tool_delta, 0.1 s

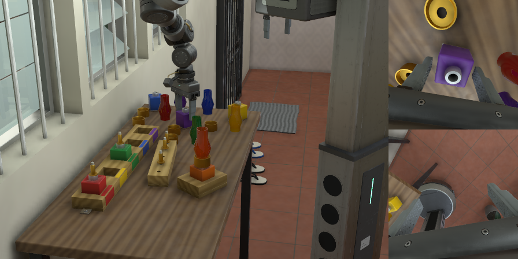R 321 454 2159, 0 100 0, 76 0 65, 110. L -34 664 1824, 1 100 0, -58 0 81, 68. Base. Camera 1511, 0 37 93, 100 1 0

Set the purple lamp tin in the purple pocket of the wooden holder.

R500500500 L501500504500500500475 B500500500
